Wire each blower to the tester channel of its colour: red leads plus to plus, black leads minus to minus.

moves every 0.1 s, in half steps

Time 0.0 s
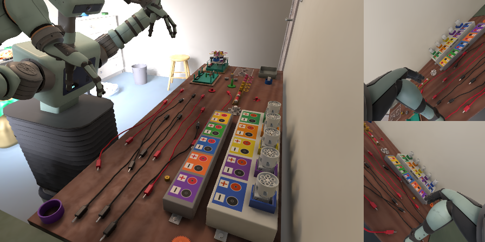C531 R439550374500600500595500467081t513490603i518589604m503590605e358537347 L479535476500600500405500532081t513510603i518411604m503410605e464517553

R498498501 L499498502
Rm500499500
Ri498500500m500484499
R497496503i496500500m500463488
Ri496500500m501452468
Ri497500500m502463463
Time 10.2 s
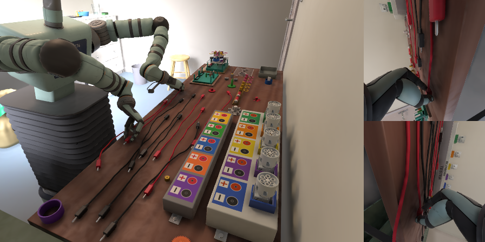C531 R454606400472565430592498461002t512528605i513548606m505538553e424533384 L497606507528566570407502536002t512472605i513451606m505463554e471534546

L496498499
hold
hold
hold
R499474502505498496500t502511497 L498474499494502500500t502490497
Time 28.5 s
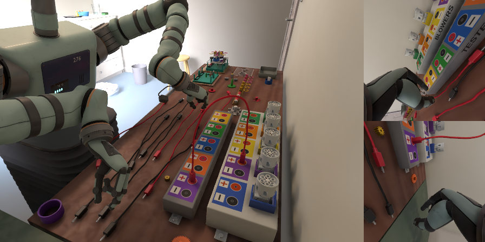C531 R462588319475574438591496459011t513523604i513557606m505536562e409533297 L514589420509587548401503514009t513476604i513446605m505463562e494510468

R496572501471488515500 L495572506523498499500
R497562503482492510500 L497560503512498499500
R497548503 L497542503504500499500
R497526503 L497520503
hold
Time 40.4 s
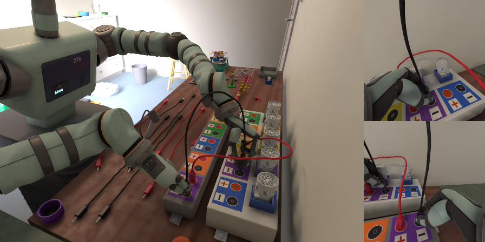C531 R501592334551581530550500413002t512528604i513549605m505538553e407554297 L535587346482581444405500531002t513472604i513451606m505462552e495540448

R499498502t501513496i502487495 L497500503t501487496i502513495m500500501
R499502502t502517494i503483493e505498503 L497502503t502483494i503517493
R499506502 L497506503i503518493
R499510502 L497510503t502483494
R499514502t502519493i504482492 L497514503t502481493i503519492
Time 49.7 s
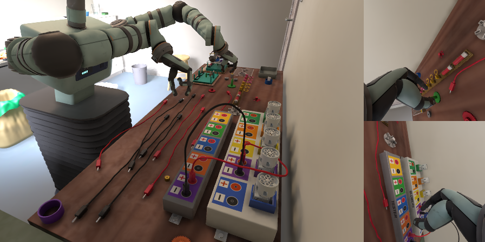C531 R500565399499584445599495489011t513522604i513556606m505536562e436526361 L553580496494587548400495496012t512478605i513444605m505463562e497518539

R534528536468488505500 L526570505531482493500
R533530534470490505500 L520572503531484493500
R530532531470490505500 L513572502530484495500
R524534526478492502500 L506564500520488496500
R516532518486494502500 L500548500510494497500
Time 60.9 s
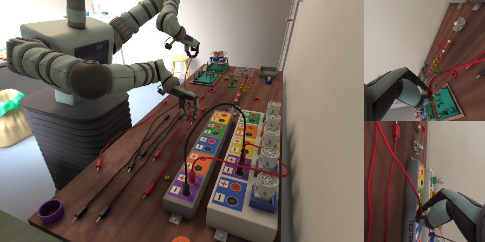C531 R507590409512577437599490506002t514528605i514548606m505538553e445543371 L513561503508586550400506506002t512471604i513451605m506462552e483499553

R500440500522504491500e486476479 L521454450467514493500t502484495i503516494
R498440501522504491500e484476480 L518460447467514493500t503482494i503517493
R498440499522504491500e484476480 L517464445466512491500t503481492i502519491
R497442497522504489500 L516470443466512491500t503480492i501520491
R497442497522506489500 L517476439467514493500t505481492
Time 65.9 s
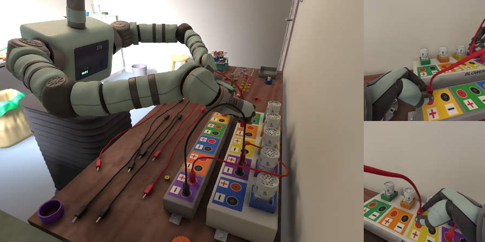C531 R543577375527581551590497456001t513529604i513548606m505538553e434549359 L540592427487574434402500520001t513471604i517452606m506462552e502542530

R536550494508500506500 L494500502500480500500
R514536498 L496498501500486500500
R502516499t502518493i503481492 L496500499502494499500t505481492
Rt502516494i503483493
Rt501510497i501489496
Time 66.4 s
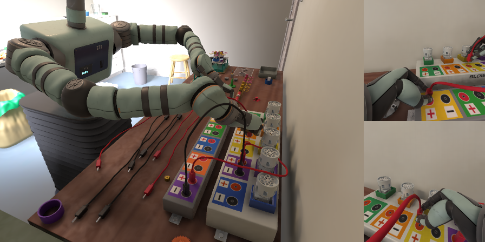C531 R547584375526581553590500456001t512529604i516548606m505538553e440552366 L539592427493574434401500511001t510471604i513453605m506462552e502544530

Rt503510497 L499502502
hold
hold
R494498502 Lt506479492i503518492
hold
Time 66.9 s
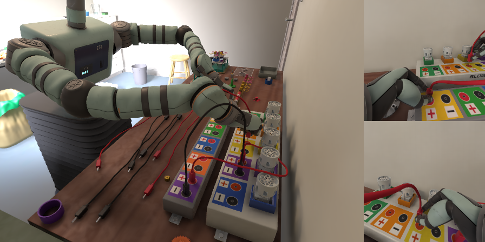C531 R547584375526581553590500456002t513528605i513548606m505538553e440552366 L539592427493574434401500511001t511471604i515453605m506462552e502544530

hold
R496494501
hold
hold
Lt506479492i500519491
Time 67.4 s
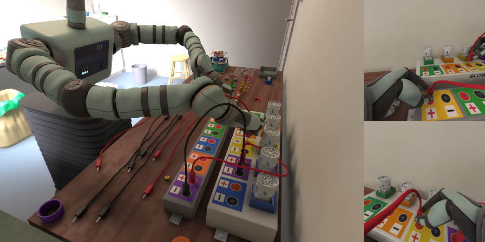C531 R547584375526581553590500456002t513528605i513548606m505538553e440552365 L539592427492575434401500511001t512471604i517453606m506462552e502544530

R496498501501500502500 L500496500
R496502501 L501488498
R496506499 L503480495t506479492i503518492
R496506499 L503482497t503482493i503515494
R496504499 L500490500t500488496i502509497
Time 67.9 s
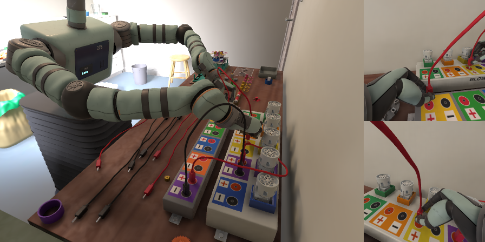C531 R547586374526581553590501456002t513528605i513548606m505538553e440553366 L540590426492575434401500511001t517471604i514452606m506462552e502542529

R494504500 Lt498491497i501508497
R494504500 L496496501
Lt498491497
hold
Rt501513496i502487495
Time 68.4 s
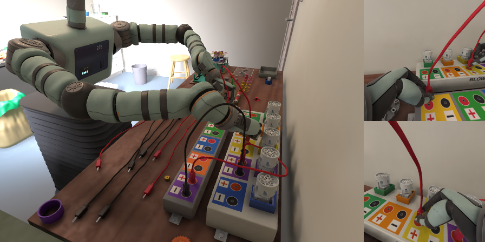C531 R546587374526581553590500456002t513528605i513548606m505538553e439554366 L540590426492575434401500511002t516470604i513450606m506462552e502542529

Rt501515495i503485494
Rt501517494i503483493
Rt501519493i503481492 Lt498492498i502511497
Rt502521492i503479491
Rt502522491
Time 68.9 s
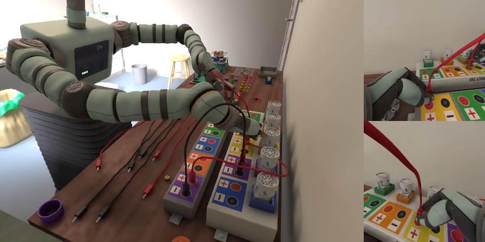C531 R546587374526581553590501456001t513529604i515548606m505538553e439554366 L540590426492575434401500511002t514471605i513451606m506462552e502542529

Rt502516495i501484494
Rt502513496i501486495
Rt502510497i500489496
hold
hold
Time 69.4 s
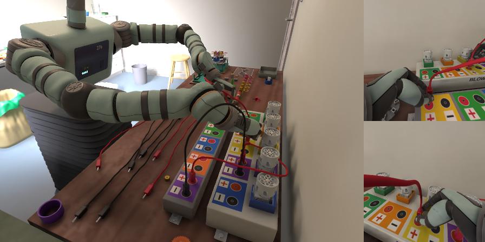C531 R546587374526581553590501456002t513529605i514549606m505538553e439554366 L540590426492575434401500511002t513472605i514451606m506462552e502542529

hold
hold
hold
hold
hold
L494504502t500490496i501509496
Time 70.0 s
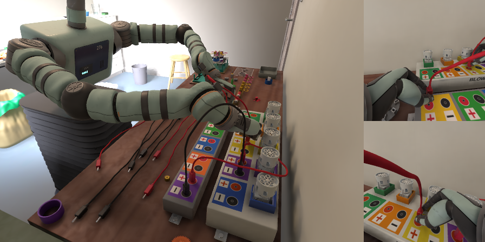C531 R546587374526581553590501456002t513529605i514549606m505538553e439554366 L540590426493575434401500511002t513472605i514451606m506462552e502542529

L491510505
L493510504
L497508503
L499506502
L499504502
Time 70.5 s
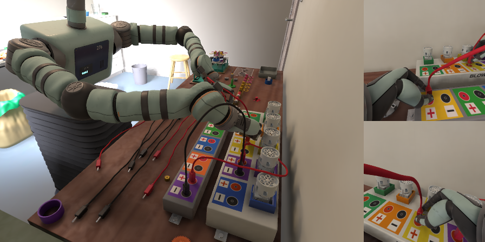C531 R546587374526581553590501456002t513529605i514549606m505538553e439554366 L539593427492575434401500511002t513471604i513451605m506462552e502544530

L499502502
hold
hold
Lt500489497i502512496
Rt502512496i501486495 Lt501484495i503516494
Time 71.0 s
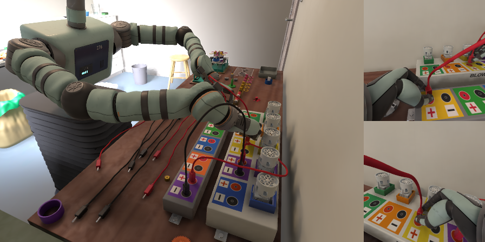C531 R546587374526581553590501456002t513529605i514549606m505538553e439554366 L539593427492575434401500511002t513471604i513451605m506462552e501545530

R497500503t503517493i503481492 L498500501t502476490i505524489m500500501
R497502503t503518493 L498504501t503469484i506531482
R496506501t503520492i504479491 L498508501t504466481i507534479
R496510501t503523490i505476488 L498510501
R495514504t504526488i506473486 L498512501m500500499
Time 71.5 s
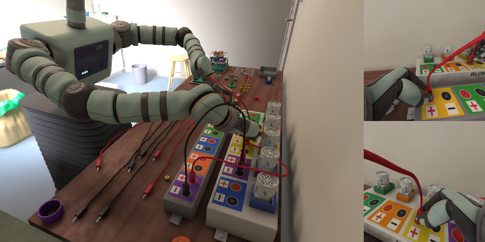C531 R546589374526581553590500456001t514529604i513548606m505538553e440554366 L539595427493574434401500511000t513470604i514452605m506462553e501546530

R495516504t504529485i507470483 L496516501e500510492
R497518503t504532483i507467481 L498518501e500510492
R497516503t504535480i508464477 L498518501500500500500e500510494
R497514503
R499514502t504533481
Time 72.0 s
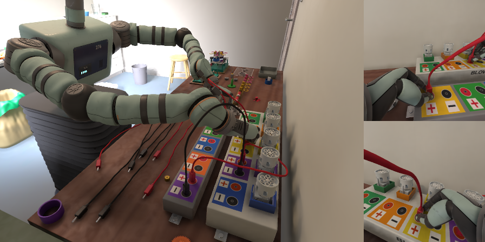C531 R546590374527580553590500456000t515531604i514549606m505538553e440556366 L539596428493574433401501511000t515469604i514451606m506462552e501547529

Ri508463476
hold
R499512502t502526487i506470484 Lt501475488i505527485
R497504503t500509497i501489496 L498506501t500491497i501510497
R496498501t500499500i500501500 L498500501t500501500i500499500
R496496501t500498500i500501500 L498496501i500499500
R496490499t500498500i501501500 L499490502t499501500i500498500
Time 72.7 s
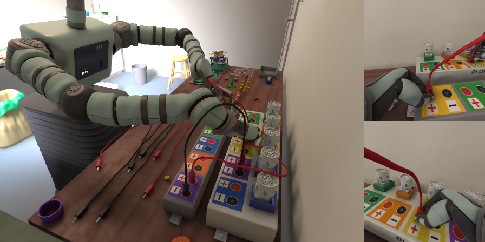C531 R546591374526581553590501456003t515529604i513551607m505538553e439556366 L539597428493574434401500511003t515472604i514450606m506462552e501547530

R486468489t500498500i500501500 L497470518t500501500i500498500
R477446478499500498500t500497499i500503499 L494448537t499504500i499494500m500500501
R467428472499500496500 L488430551499500496500t499506500m500500502
R458420471496500495500t499499500i499503499m500500502e468464462 L485424556502500491500t498504500i499496499m500501507
R455422476486498496500t498500501i499501500m500499505 L481426549512502486500
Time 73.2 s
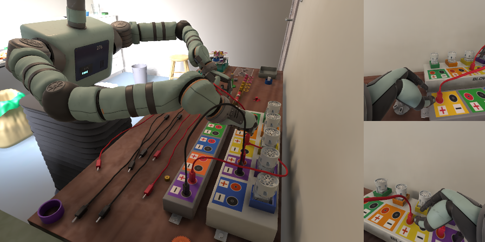C531 R540576368528581552590498456008t515525603i513554606m505538553e432549357 L538583438496575434401504511011t514477604i513444606m506463555e500537541

R455426482476496497500m500499504 L478434540523504481500m500500503
R455432488470496496500i500499500m500499506 L477438534527504479500m500500502
R452436493466498498500m500500503 L476438532529504479500m499500502e489444505
R445444498466498498500m500501503 L474438533531502478500i500501500e487442506
R435452500466498500500i500499500m500500502 L471440536531500478500m500500502
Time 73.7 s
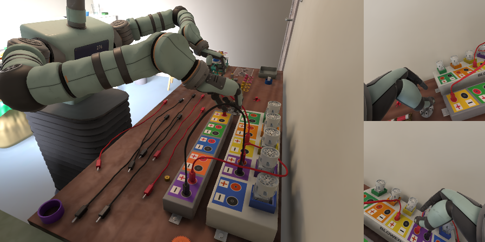C531 R527559364530591527590482461007t513526604i513554606m506537560e420538348 L533566448510588454403520516011t513477604i513443605m505463560e496522546

R428466503466498504500 L465444537533500484500m500500502
R423478506466500506500 L459448537534502488500
R419490507467500508500m500500501 L453460539535500490500
R415500510468500512500 L448472543536500489500m500500501
R416508512468500512500 L442490542536500489500
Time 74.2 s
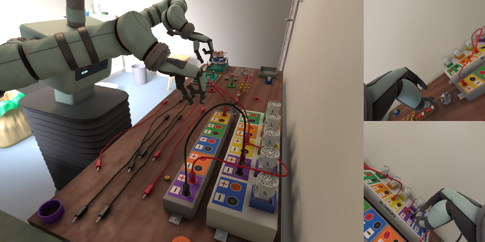C531 R506554364525597497591475467007t513526604i513553606m506537562e406530342 L522555460523596483407526524011t513477604i513444605m505463562e491510548

R417516514466500512500 L441506540535500492500
R419522514467498516500 L442520536538500493500
R422526513470498519500 L445530531539500497500
R425534514470500519500 L451540525537500497500
R427540513470500519500 L454550522537500497500e510482441
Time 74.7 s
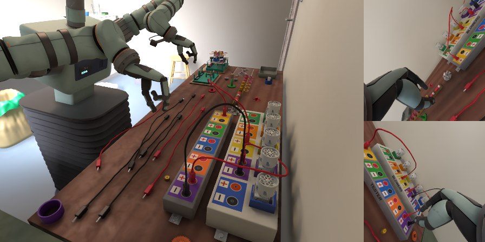C531 R484561366513594468594478475007t513526604i513553606m506537562e396526340 L507561470529595515408523533011t513477604i513444605m505464562e491504542

R433548514471498521500 L462558520537502499500
R439556512471498521500 L467560516537502497500
R447566512470498519500 L472564512537502497500
R453572512470498519500 L479566508537504497500
R463574509470496519500 L483570507537504497500
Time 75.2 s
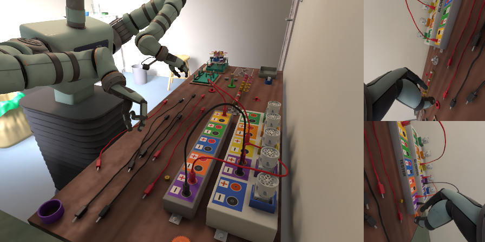C531 R469575368500583445597488481007t513526604i513553606m506537562e399531340 L500577475532584543410513541011t513477604i513444605m505464562e494504520

R471576509470496519500e546544507 L485570505535504498500
R479580508472496517500e550552512 L488572503534506496500
R486578508474496512500 L492570502530506495500
R491564505485498506500 L494562502518502497500
R495548504 L494548502e510550478
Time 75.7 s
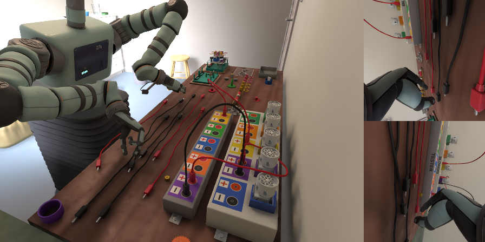C531 R462598369492566425599498487007t513526604i513553606m506537562e409545343 L497598476537565566412503547011t513477604i513444605m505464562e494515497

R495524506 L497526503e510534499
R497504505 Le506514505
L499498502
hold
hold
hold
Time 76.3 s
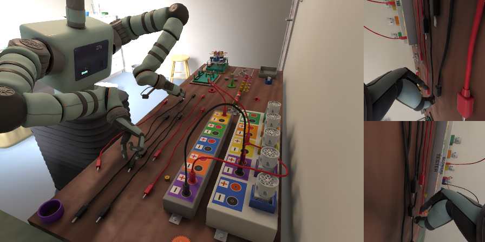C531 R462601369492566425599498487007t513526604i513553606m506537562e409547343 L497601477537565566412503547011t513477604i513444605m505464562e495519496

R501496502
hold
R501498502
hold
hold
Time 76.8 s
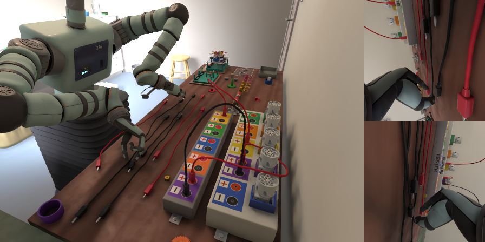C531 R462602369492566425599498487007t513526604i513553606m506537562e409547343 L497601477537565566412503547011t513477604i513444605m505464562e495519496

hold
R499510504 L499514502
R500524506500502500500 L499528504
R499526504 L499526502
R499518502 L499518502
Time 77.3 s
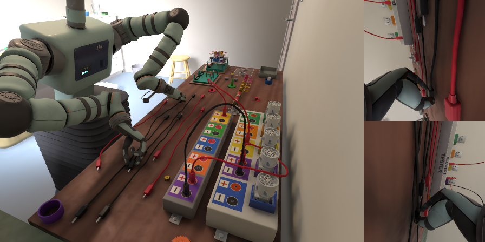C531 R463607369491566425599498486007t513526604i513553606m506537562e410551344 L497607477537565566412502547011t513477604i513444605m505464562e495523495

R499506502 L499508502
hold
R497498503
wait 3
Rt501504500i501494500 Lt500496500i500504500
R499496502
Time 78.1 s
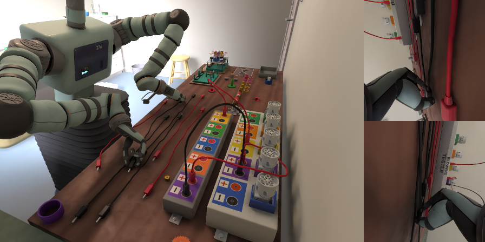C531 R462607369491566425599498486005t512527604i513552606m506537562e410552344 L497607477537565566412502547010t512477604i513445605m505464562e496524495

Ri501493499 Li500504500
Rt500502499 Lt500496500i500504500
Rt501508497i502490496m500500499 Li501504500
Rt501509497i502489496m500500497 Lt501496500i501504500
Rt501508498i501492497 Lt501500500i500501500
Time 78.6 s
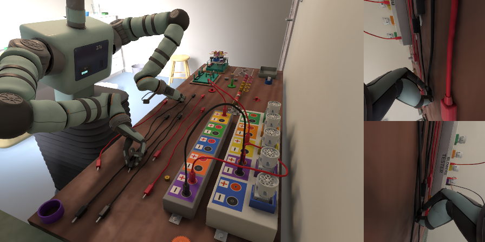C531 R462607369491566425599498486002t513528604i514549606m506537561e410552344 L497607477537565566412502547003t512472604i513449605m505464562e496524495

Rt501507498m500500497 Lt501494498i501506498m500500499
Rm500500497 Lt502488496i502512495m500500497
Lt502487495i502513495
Lt501493498i501507498m500500497
Rm500500497 Lt501494498i501505498m500500497
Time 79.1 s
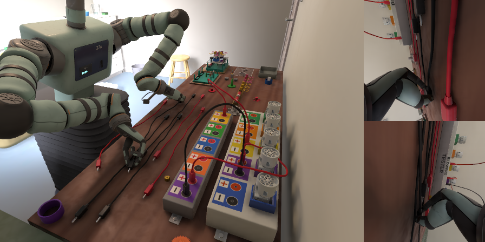C531 R462607369491566425599498486002t513528604i513548605m506537557e410552344 L497607477537565566412503547001t512471604i513451605m505463560e496524495

hold
Lm500500497
R499494502 L498494501
R499488502 L498490501
R499486502 L499488502m500500498
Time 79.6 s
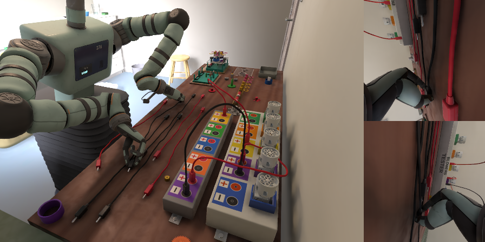C531 R462607369491566425599498486002t513528604i513548605m506537554e410551344 L497607477537565566412502547002t513471604i514450605m505463556e495523495

hold
hold
hold
R506484500t501509497i502491497m500501499 L507476494498500501500i501507498m500499499
R513468500502500499500 L515452487494500500500t501493498
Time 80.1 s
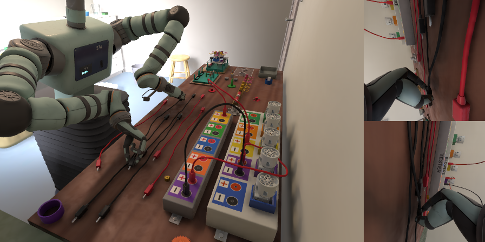C531 R464604369491566425599498486002t513528604i514548605m506538554e410550344 L499603476537566565412503547002t513471604i514450605m505463554e495521496

R516456499509502495500e497464497 L523436485482502501500m500499499e512466561
R520448498518502490500i501491497m500500499 L526426484469504501500m500500499e514470590
R523444499521500487500 L528422483465504500500t501492498i501508498
R525444499521500487500 L529424479465506500500t501490497i501510497
R526442496523500487500 L529424477463506501500t501492498i501508497
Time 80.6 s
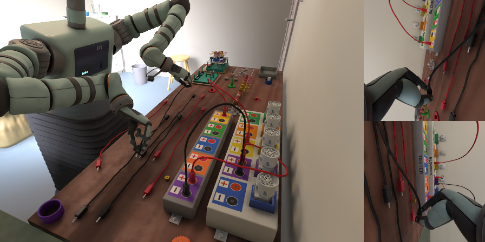C531 R469592369496577437598492485002t513528604i514549606m506538553e406540341 L506586470538581545413514548002t513471604i514451605m506462553e497511517

R524442497523500485500 L529426477463506501500t501490497i501510496
R522442498523500485500 L528426475463506501500t502488496i502512495
R524444497521500487500 L529428471463504501500t502486495i502513495
R526444496521500487500 L530430468465504500500t502484494i502515494
R524444497523502487500 L530432466465506500500t502482493i502516493
